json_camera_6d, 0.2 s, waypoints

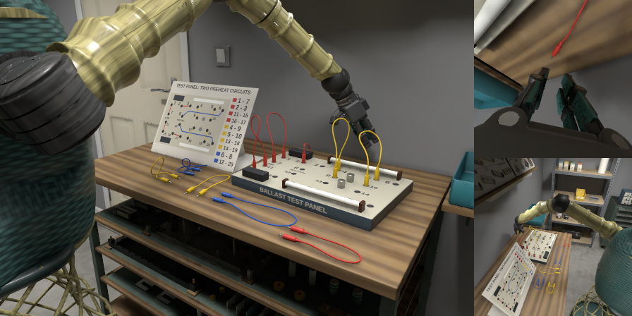R 435 -65 1195, 55 78 30, -5 -32 94, 26. Base. Camera 441, -2 -95 -33
{"arm": {"position": [0.435, -0.065, 1.195], "rotation": [-0.831, 0.538, 0.144, -0.047, -0.325, 0.945], "gripper": 0.026}, "base": [0.000, 0.000, 0.000]}

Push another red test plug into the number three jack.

{"arm": {"position": [0.435, -0.062, 1.196], "rotation": [-0.830, 0.535, 0.156, -0.030, -0.322, 0.946], "gripper": 0.027}, "base": [0.000, 0.000, 0.000]}
